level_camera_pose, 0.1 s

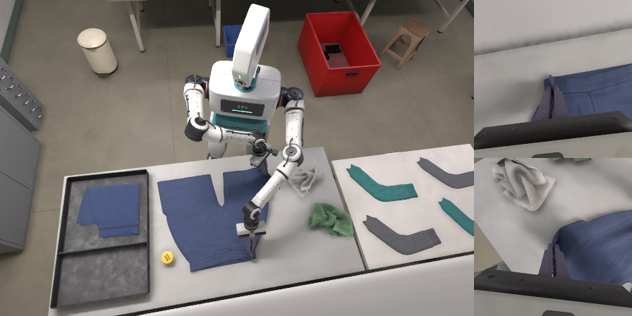R 240 1366 616, 27 94 -20, -59 0 -80, 4. L 158 1392 218, 7 87 -49, -99 0 -15, 6. Base. Camera 1429, 6 89 45, 100 -7 0
R560841404527594480441500420004 L539848305507587451401500485006 B500500500

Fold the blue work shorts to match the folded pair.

R557835404527594478438499421003 L538845304507586450401500485007
